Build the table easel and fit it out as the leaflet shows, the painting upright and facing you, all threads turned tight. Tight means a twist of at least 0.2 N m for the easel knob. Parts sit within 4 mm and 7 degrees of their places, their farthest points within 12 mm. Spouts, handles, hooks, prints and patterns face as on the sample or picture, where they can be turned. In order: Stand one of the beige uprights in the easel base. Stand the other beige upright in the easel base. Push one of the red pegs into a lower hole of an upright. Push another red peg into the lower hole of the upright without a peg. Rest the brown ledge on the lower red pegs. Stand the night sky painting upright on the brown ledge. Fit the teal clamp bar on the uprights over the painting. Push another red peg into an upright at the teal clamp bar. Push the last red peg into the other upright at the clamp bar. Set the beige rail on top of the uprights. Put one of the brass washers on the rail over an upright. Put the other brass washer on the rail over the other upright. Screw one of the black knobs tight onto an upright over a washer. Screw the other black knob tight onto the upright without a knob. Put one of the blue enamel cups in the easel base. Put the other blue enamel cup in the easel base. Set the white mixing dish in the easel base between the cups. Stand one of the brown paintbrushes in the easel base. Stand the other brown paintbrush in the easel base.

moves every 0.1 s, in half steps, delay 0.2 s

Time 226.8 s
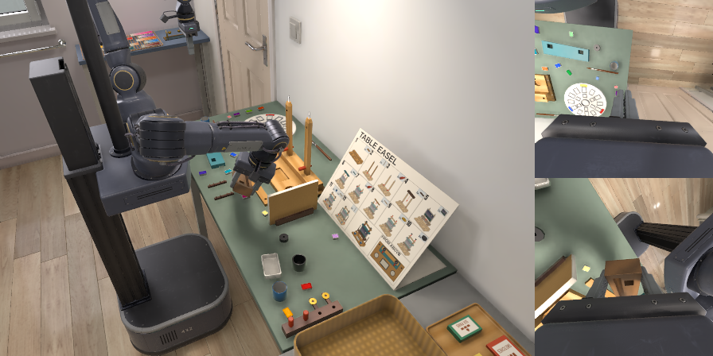C539 R475693481456589514411455511054e444612428 L417651646500600500457500590002e349572612

R482428552455544497500e502424573
R482426552456544493500e495430570
R482428550460542489500e489438567
R482428550459544485500e484444563
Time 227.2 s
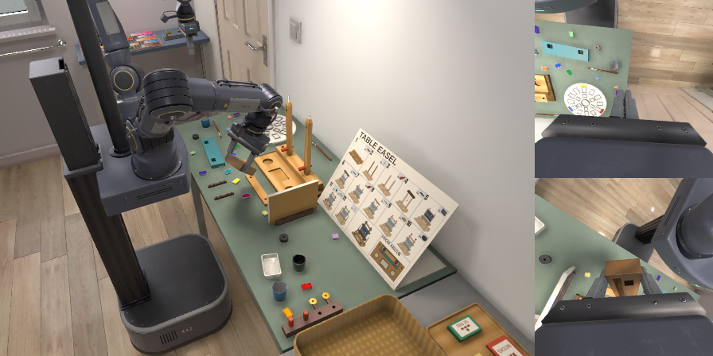C539 R471676493458590494424468556054e446591446 L417651646500600500457500590002e349572612

R482428550462544480500e483456558
R484428551464544478500
R486430551465544473500
R492434552469544471500
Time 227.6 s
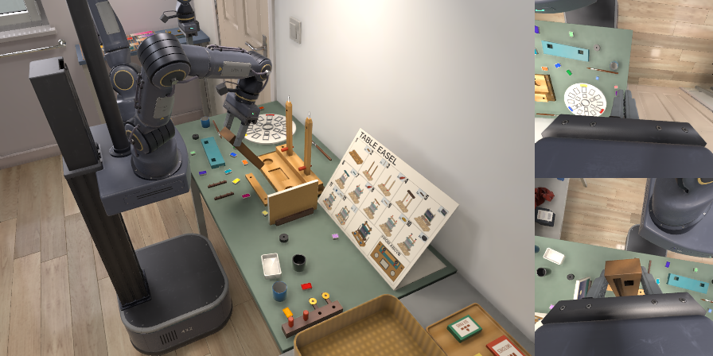C539 R467661504465591479444498583054e443581459 L416651646500600500457500590002e349572612

R505446554472546468500
R521462555474544466500
R540478558476544464500
R555488564479544461500
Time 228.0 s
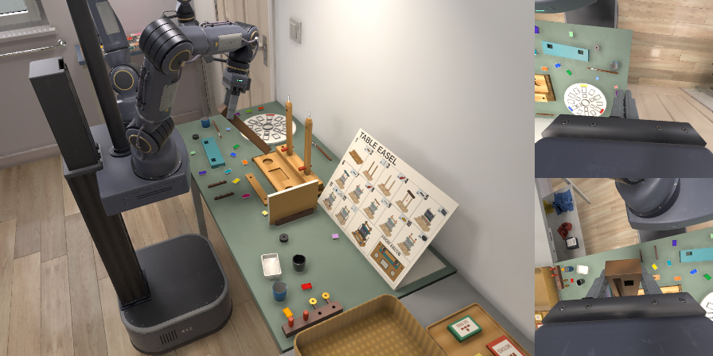C539 R467648515477591467476528593054e449580467 L416651646500600500457500590002e349572612

R561496565483544460500
R563498564487544458500e542510572
R565498562491544457500e521500578
R567498564492544455500e515500581
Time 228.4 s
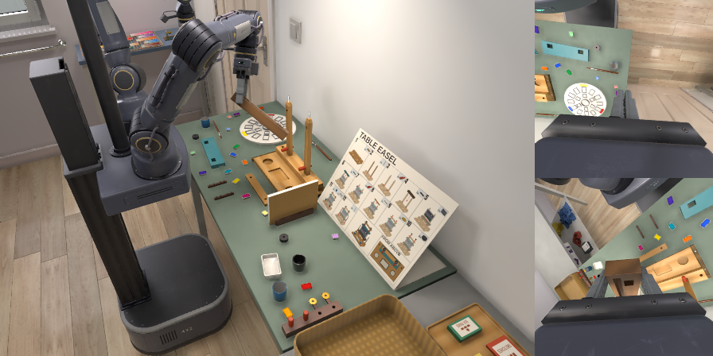C539 R479646529490590458517543589054e462584482 L417651647500600500457500590002e349572612

R567498564496542454500e509502580
R570498565498542454500
R567498564502542453500
R567498562504542453500
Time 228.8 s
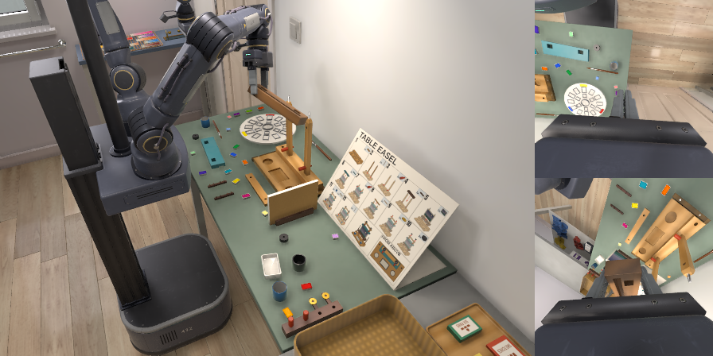C539 R494646543505589454557535574054e465585499 L416651647500600500457500590002e349572612

R562498559507538456500e498512571
R555502552508534460500e497512567
R538516536505524471500
R523532516503512483500
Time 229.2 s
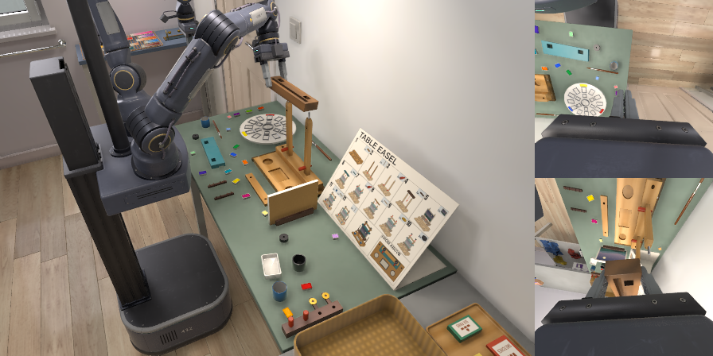C539 R506646555518587453582514556054e466587510 L416651647500600500457500590002e349572612

R511534502501504494500
R502526500
R498514498
R498508498
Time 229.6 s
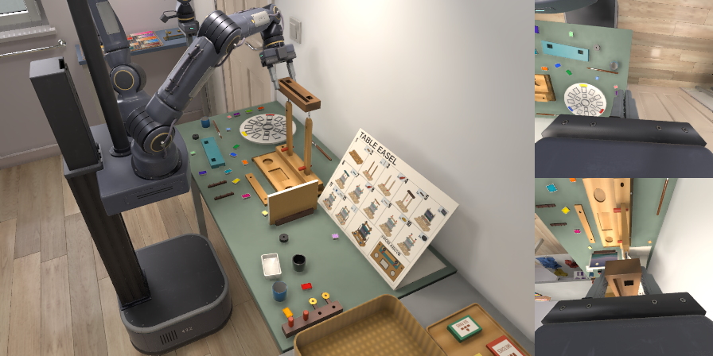C539 R512652561524585453589500546054e467590517 L416651647500600500457500590002e349572612

hold
R499500496
R499498496498500498500
hold
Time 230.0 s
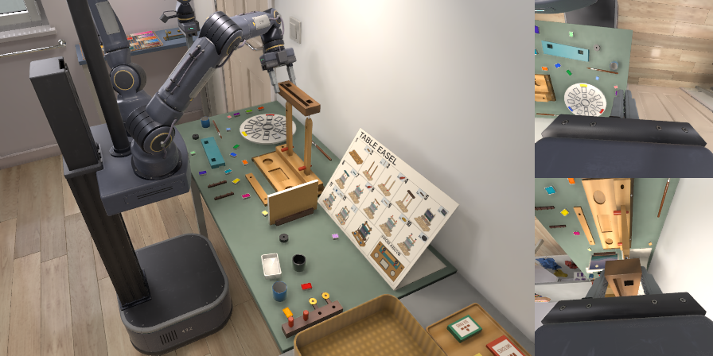C539 R512654561524585453589500546054e467591517 L416651647500600500457500590002e349572612

hold
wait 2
R497498494
hold
hold
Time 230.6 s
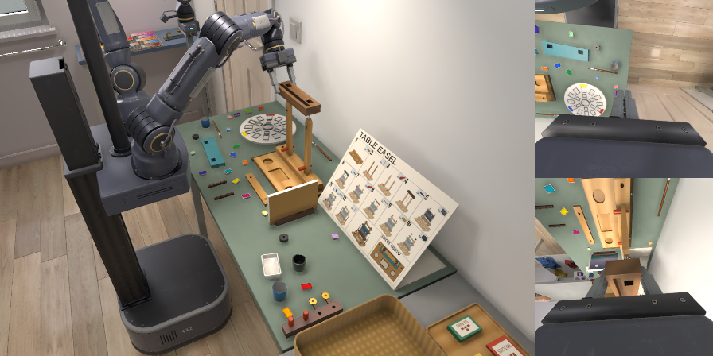C539 R512654561525585453589500546054e467590517 L416651647500600500457500590002e349572612

hold
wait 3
R500506498
R500516498
R500522498
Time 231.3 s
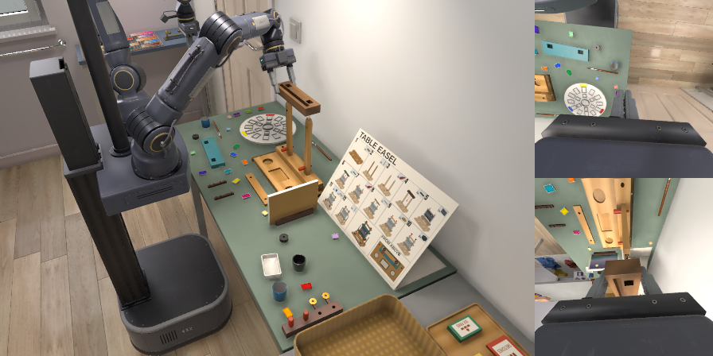C539 R512655561525585453589500546054e467591517 L416651647500600500457500590002e349572612

R498522500
R498524498
R498524498
R500522498
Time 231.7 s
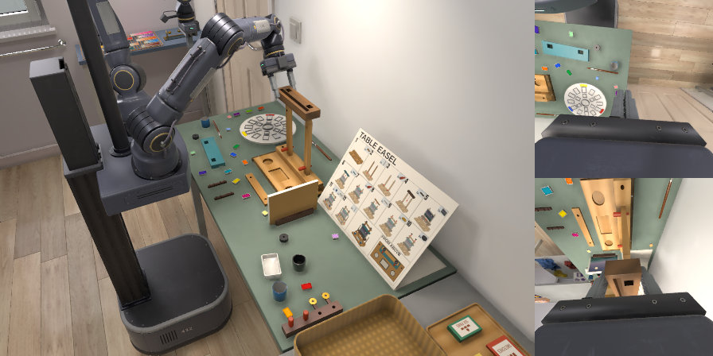C539 R512660561525585453589500546054e468592518 L416651647500600500457500590002e349572612

R500516498
hold
R498502498
R498498498
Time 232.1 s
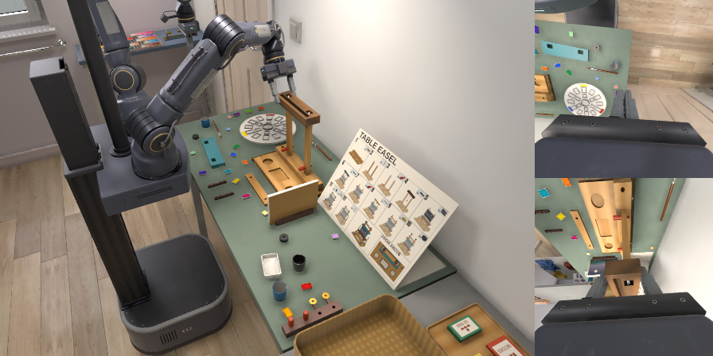C539 R512664561525585453589500546054e469593518 L416651647500600500457500590002e349572612

hold
R498498498
R498510498
R497522496e510512500
R499540496500502498500
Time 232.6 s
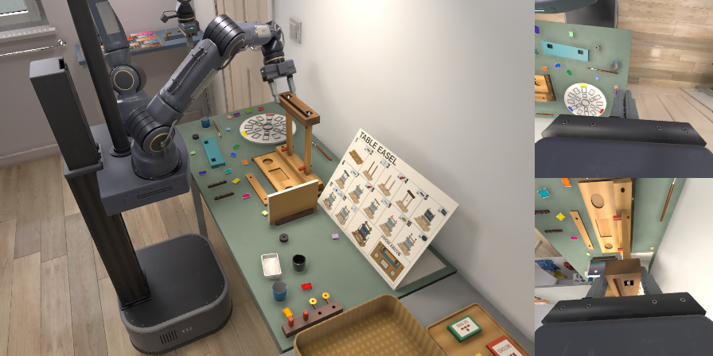C539 R512664561525585453589500546054e469593518 L416651647500600500457500590002e349572612

R500552498
R500560498
R500562498
R500562498
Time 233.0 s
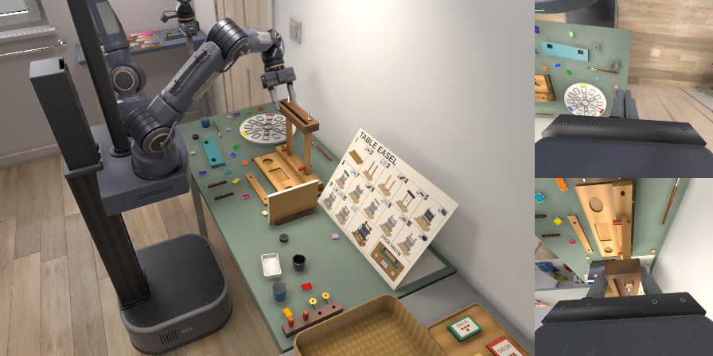C539 R512672561525584452589499545054e471596520 L416651647500600500457500590002e349572612

R498560498
R500560498500502500500e520532513
R500562498e522536512
R500562498
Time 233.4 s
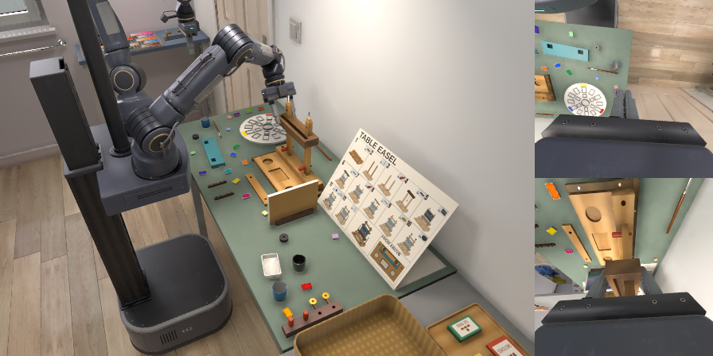C539 R512686561525584453589499545054e474601522 L416651647500600500457500590002e349572612

R498560498 L498500498
R498552498
R500544498
R500534498
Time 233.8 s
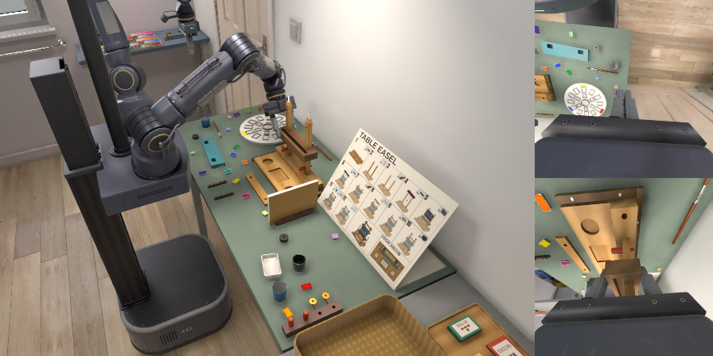C539 R512700561524585452590500544054e478608525 L416651647500600500457500590002e349572612

R500520498
R500514498
R500512498
R500508498
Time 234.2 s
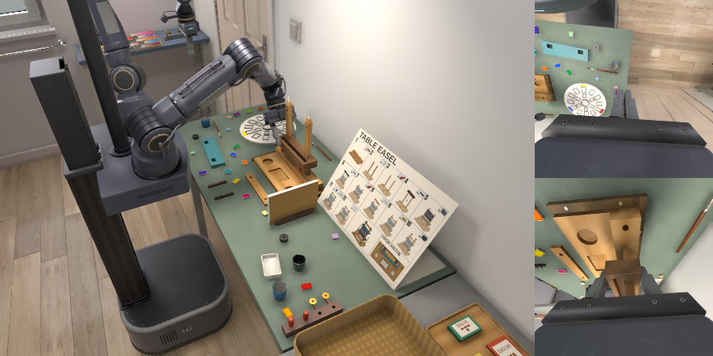C539 R512708561524585452590500544054e480612528 L416651647500600500457500590002e349572612

hold
hold
R498498498500500500515
hold
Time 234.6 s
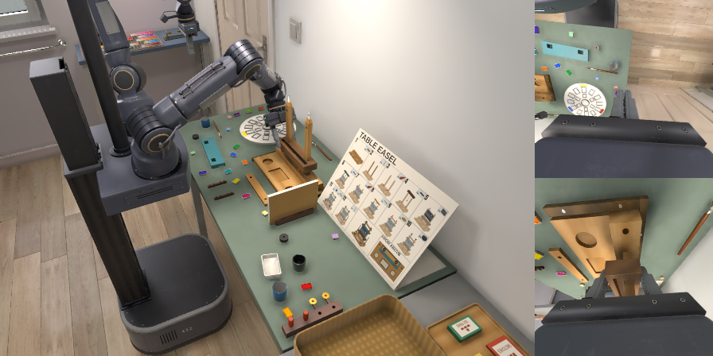C539 R512710561524584452590500544054e480613528 L416651647500600500457500590002e349572612

hold
hold
hold
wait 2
R500500498
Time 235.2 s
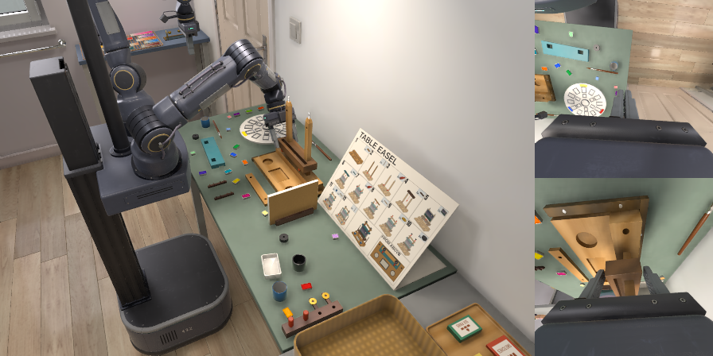C539 R512710561524584452590500544069e480613528 L416651647500600500457500590002e349572612

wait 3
R495484507
R490470516
R486454525e490486504
R482446525500500500462
R475446520502496502500
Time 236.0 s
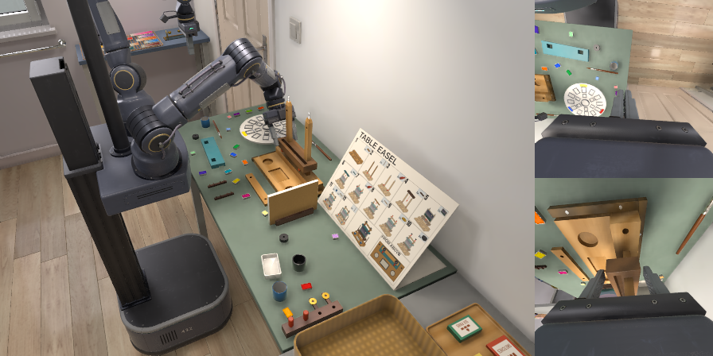C539 R511707563524584452590500544069e479612529 L416651647500600500457500590002e349572612

R461452511505488503500
R436462490507476505500
R415476467510464509500
R412484446512454512500e480436414
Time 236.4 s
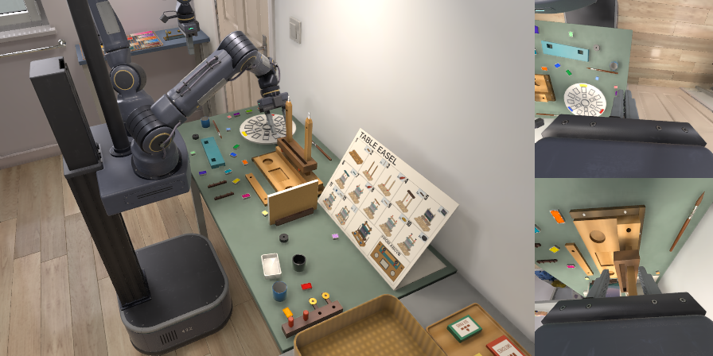C539 R506696567525586454588500548045e476606528 L416652647500600500457500590002e349572612

R424486432512448514500e481442396
R453488413511442518500
R487492399508444521500
R518496388506444521500
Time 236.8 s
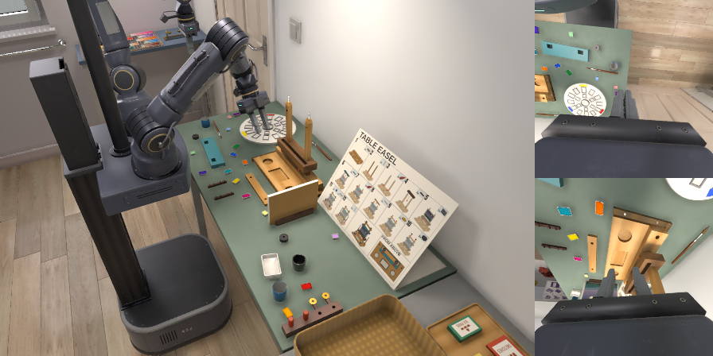C539 R489692557530591471568501573031e471592511 L416652647500600500457500590002e349572612

R537498384504446522500
R548500385503448520500
R554500386503448520500e460496403
R556500385501448520500e468504416
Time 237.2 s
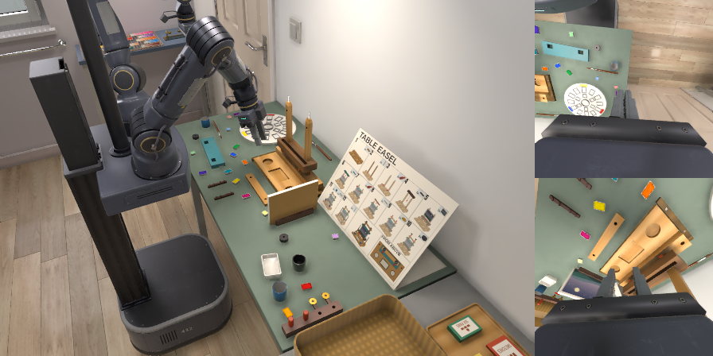C539 R492691532524596488528505596031e461584479 L416651647500600500457500590002e349572612

R556500387501450518500e476512431
R554500388501450518500e484518440
R551500390501452518500e493524446
R544500399501456516500e503528455
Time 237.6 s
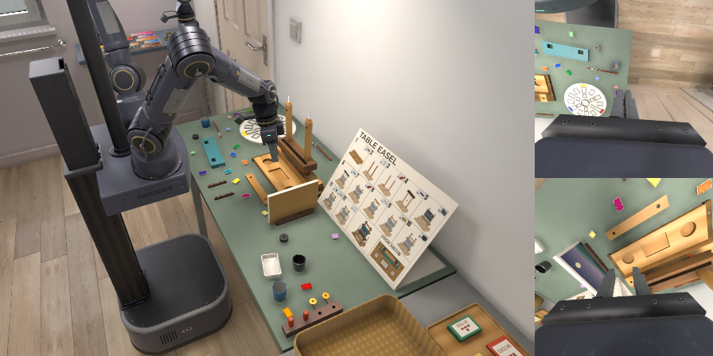C539 R503691511514599496495505600031e456585466 L416651647500600500457500590002e350572612

R537500417500462514500
R523498443499474508500
R511498470501484504500
R506498485
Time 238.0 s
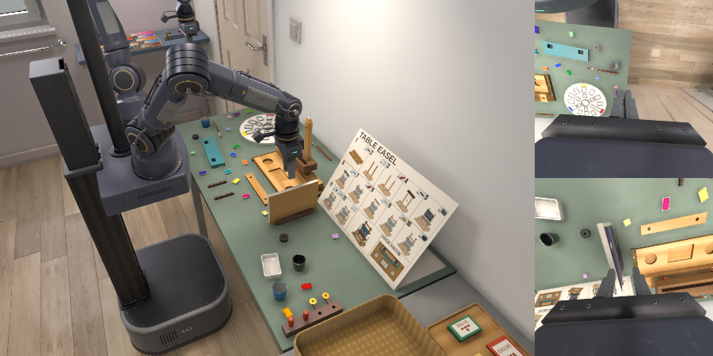C539 R514691489501600500462500593031e456591455 L417651646500600500457500590002e349572612

R503500491500496500500
hold
R500498498
hold
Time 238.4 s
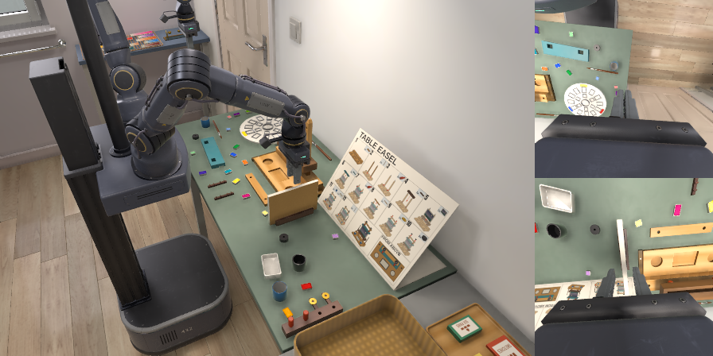C539 R516691486500600501457500590031e456592454 L416651646500600500457500590002e349572612

hold
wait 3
R496498503
hold
hold
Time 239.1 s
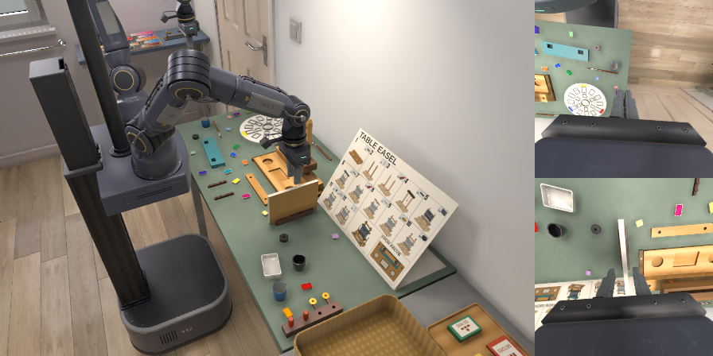C539 R516691486500600500457500590031e456592454 L416651646500600500457500590002e349572612

hold
R498512500
R498526500498500502500
R496540501
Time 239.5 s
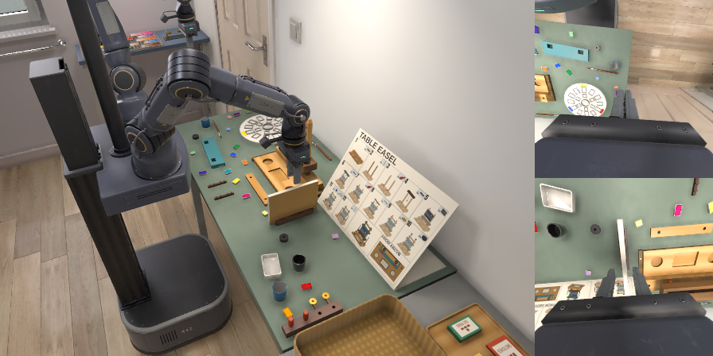C539 R516691486501600500457500590031e456592454 L416651646500600500457500590002e349572612

R496548503
R496548501
R496542501
R498530500
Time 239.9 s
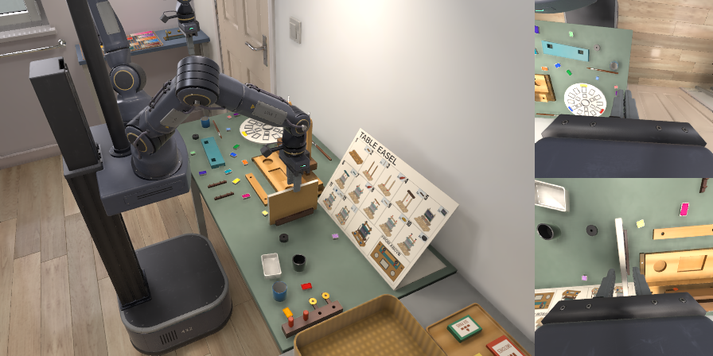C539 R515701486499600500457500590031e461596454 L416651646500600500457500590002e349572612

R498520500
hold
R498502498
hold
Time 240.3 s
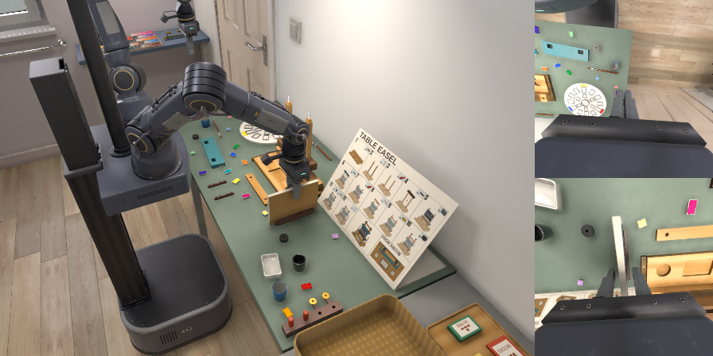C539 R515707486499600500457500590031e464599454 L416651646500600500457500590002e349572612

R498498500500500500476
R498498500
hold
hold
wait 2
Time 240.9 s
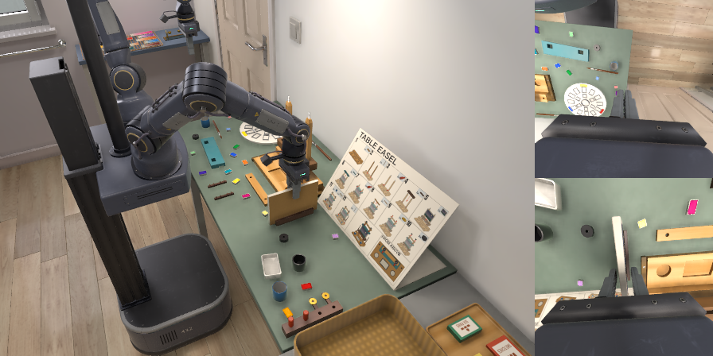C539 R515707486499600500457500590018e464599454 L416651646500600500457500590002e349572612

hold
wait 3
R498482500e493496495
R498464500
R498446500500496500500
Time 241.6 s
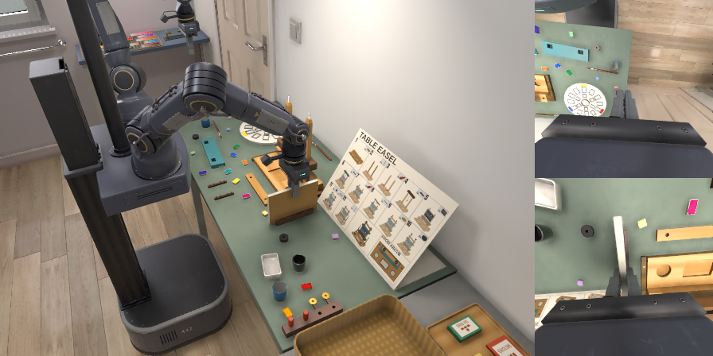C539 R515707486499600500457500590010e464599454 L416651646500600500457500590002e349572612

R499434504500490500500
R500420512500476498500
R499412518500460498500
R499410529500448500500
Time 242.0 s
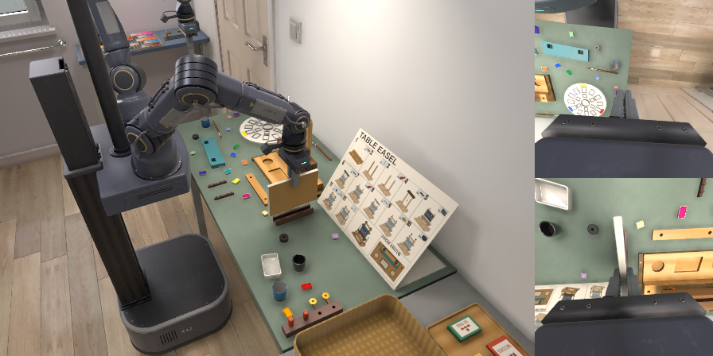C539 R515695487499600500452500588010e460595454 L416651646500600500457500590002e349572612

R500416538500442500500e485486507
R501430555500438500500
R501448565500440500500
R503466579502440500500
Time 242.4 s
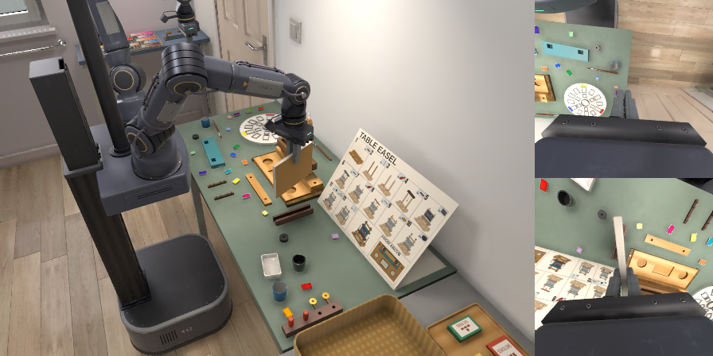C539 R516677494500600499422500563010e454589456 L416651646500600500457500590002e349572612

R503478589502438500500
R502488595500440500500
R503494601500440500500e560534533
R503498603500440500500e563538540
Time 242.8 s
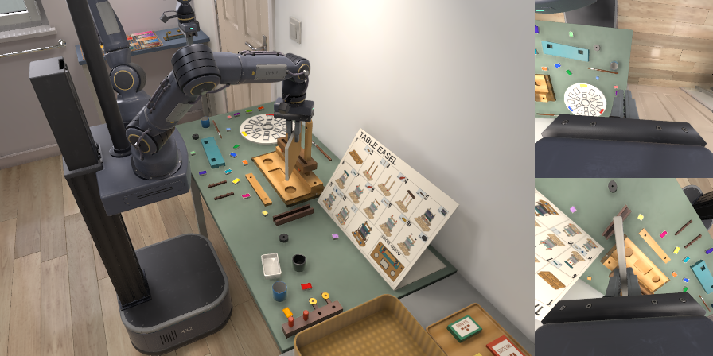C539 R517670514500600500401500516010e462592461 L416651646500600500457500590002e349572612

R503498603502440500500e561538549
R502500599502442500500
R502504583502450500500
R501518557502466498500
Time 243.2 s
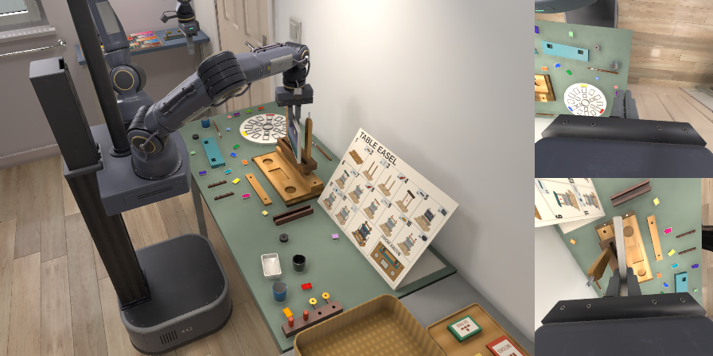C539 R517670533500600500403500478010e472598468 L416651647500600500457500590002e349572612

R499532529500484498500
R497532509500494500500
R498524500
R500514498
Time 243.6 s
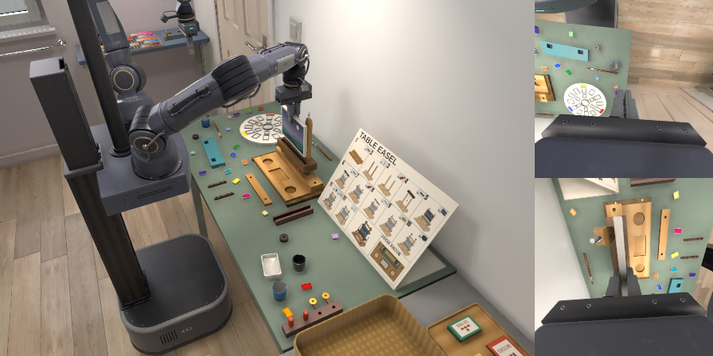C539 R517676544500600500410500457010e479604476 L416651647500600500457500590002e349572612

R498508498
R498502498
R498500498
hold
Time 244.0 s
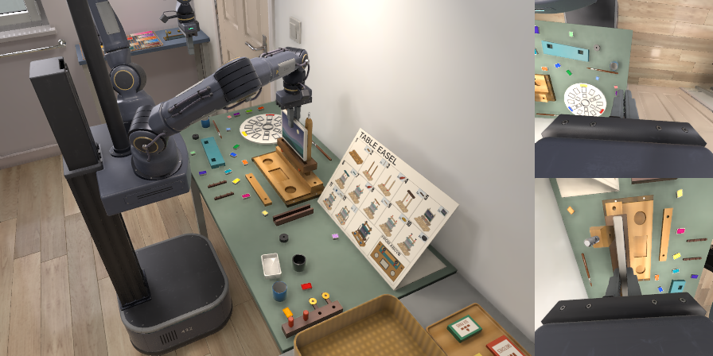C539 R518679544500600500410500457010e480605476 L416651647500600500457500590002e349572612

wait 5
R498500498
R500504498498498500500
R500506498
R500506500498500502500
R498508500
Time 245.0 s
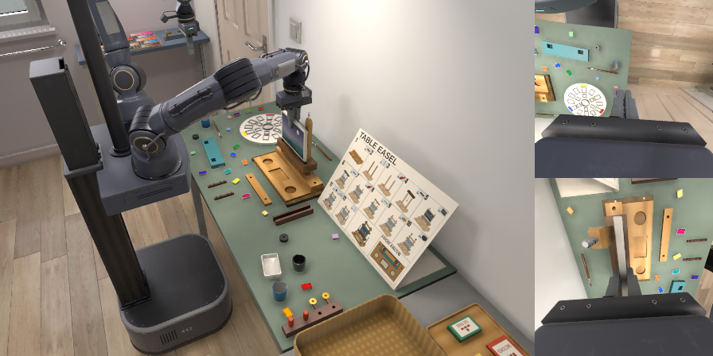C539 R518680544500600499410499456010e481606477 L416651647500600500457500590002e349572612

R498508500500500500500
R498508498
R500508498
R500508500
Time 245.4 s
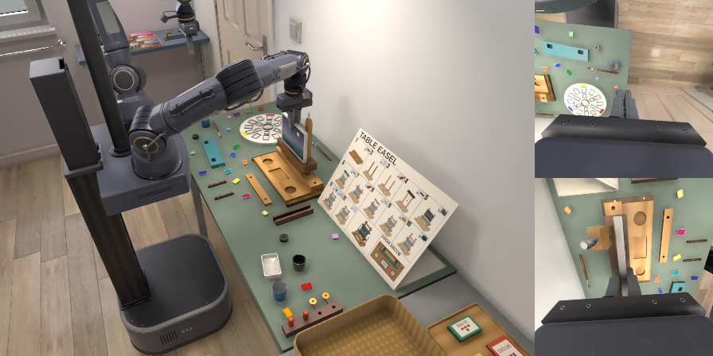C539 R518682544499600499410499456010e482607477 L416651647500600500457500590002e349572612

R500508500
R498506500
R498506498e506510497
R498504498
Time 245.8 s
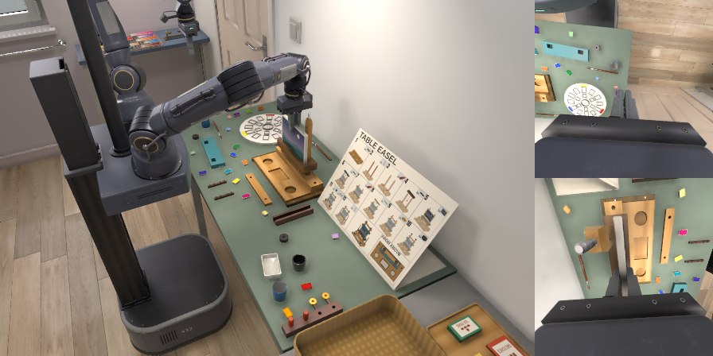C539 R518684544499600499410498456010e482608478 L416651647500600500457500590002e349572612

R498502498
hold
hold
R498500500500500500515
